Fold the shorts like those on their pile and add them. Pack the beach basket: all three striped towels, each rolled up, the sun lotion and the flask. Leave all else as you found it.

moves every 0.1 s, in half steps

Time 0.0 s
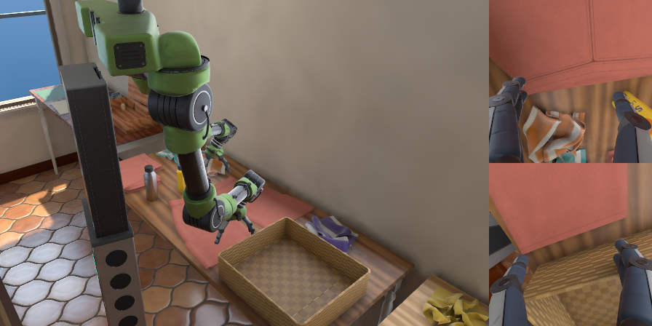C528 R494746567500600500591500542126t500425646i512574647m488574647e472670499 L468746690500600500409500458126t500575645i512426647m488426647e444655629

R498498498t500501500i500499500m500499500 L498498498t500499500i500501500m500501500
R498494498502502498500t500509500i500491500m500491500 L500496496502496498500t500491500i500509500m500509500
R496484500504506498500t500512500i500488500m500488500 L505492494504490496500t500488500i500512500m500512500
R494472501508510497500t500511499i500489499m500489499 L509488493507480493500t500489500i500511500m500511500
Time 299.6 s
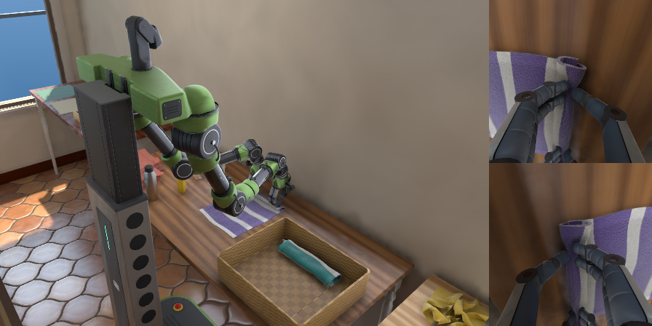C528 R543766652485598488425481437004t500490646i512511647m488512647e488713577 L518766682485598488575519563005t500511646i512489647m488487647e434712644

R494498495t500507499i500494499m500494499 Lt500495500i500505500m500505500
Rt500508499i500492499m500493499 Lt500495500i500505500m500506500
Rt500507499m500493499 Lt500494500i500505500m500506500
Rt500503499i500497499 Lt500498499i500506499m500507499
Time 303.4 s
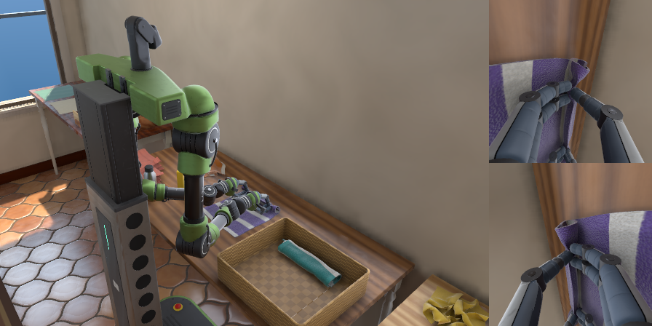C528 R531763642563557553456582463000t500495646i512508648m488506646e459722528 L506763672563558552544418537000t500508646i512493646m488494647e381722625

hold
hold
R500498498
hold
L498496500
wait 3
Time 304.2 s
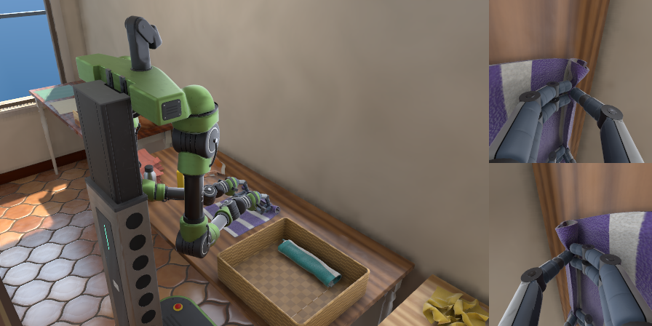C528 R531763642563557553456582463000t500495646i512508648m488506646e459722528 L506763672563558552544418537000t500508646i512493646m488494647e381722624

R494500495498500504500 L494500495496500504500
R491502491493500509500 L491502491493500509500
R487504489491500513500 L487502489491500513500
R487502489489500513500 L485502488491500513500
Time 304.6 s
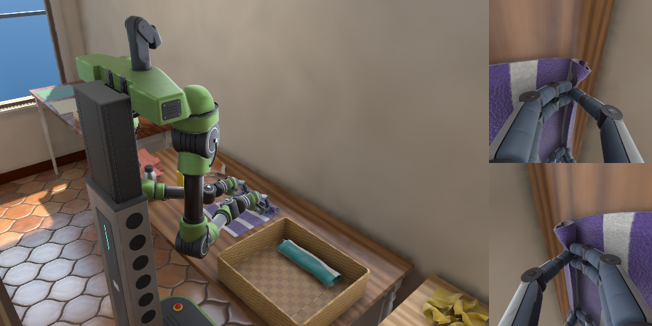C528 R530763641560562550452578460000t500495646i512508648m488506646e458722527 L505763671560562550548422540000t500508646i512493646m488494647e380722624

R489502491 L489500491491500509500
hold
L496500498
hold
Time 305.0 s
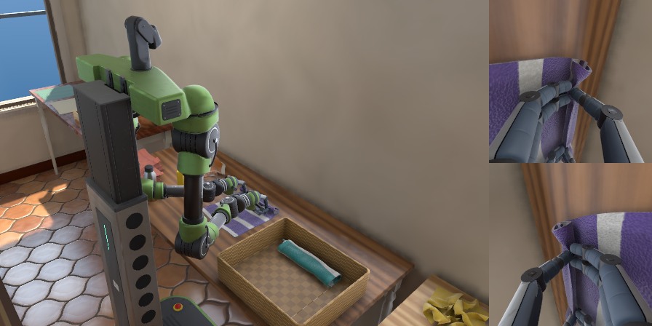C528 R529764640558565549450576458000t500495646i512508648m488506646e458722526 L504763670558566548550425543000t500508646i512493646m488494647e379722624

hold
hold
R498496498491502509500t500523486i500480490m500483492 L496498500493500509500t500476486i500517492m500516491
R498496496484502520500t500510493i500490495m500493496 L496496498486498519500t500488493i500507496m500506496
R496494496477500528500t500495498i500503498m500504499 L494494497479500526500t500503498i500496499m500495499
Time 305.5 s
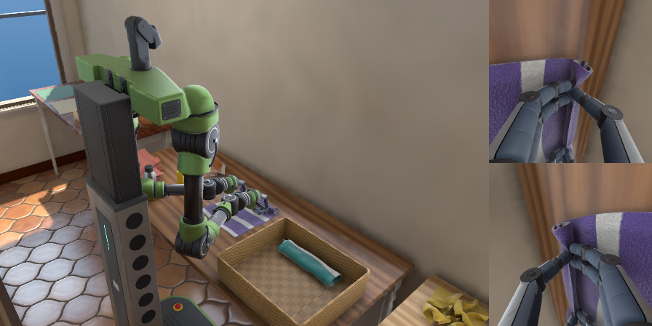C528 R529764639554571545445570455000t500494646i512508647m488506646e458722527 L503763670554571546554430546000t500508646i512493646m488493646e379722624

R494496495475500530500t500489499i500507499m500509500 L494494495475500530500t500508499i500492500m500492500
R494496495475498530500t500489500i500508500m500510501 L494496495475500531500t500509500i500491501m500492501
R494496497475498530500 L497494494475500531500i500494501m500494501
R494496497475498531500t500498500i500502500m500502500 L497496494475502531500t500502500i500498500m500498500
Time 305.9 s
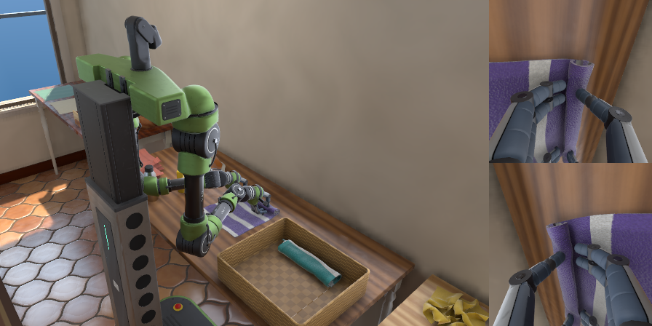C528 R528764638543583535436556447014t500483645i512515647m488515647e459722530 L502763669542583536563445554015t500517645i512485646m488485647e383722624

R492496499477498530500 L497496494475502528500
R492496497482498522500t500501500m500499500 L497498494482502520500t500499500i500501500
hold
R496498498
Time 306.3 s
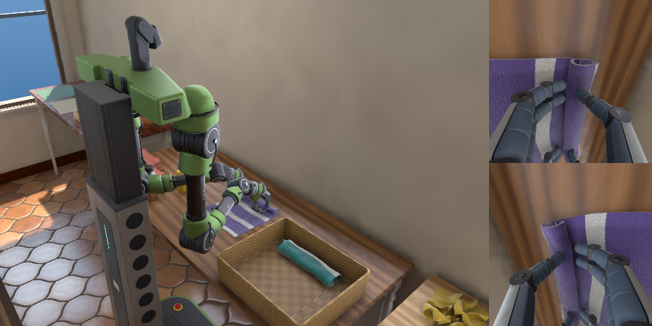C528 R527763638531592526430540441014t500484645i512515646m488515646e461723535 L502763668531592526570460559014t500516645i512485646m488485646e388723625

hold
L498498500
hold
R498500498498502502500t500493500i500507500m500507500 L498500500498500504500t500507500i500493500m500493500
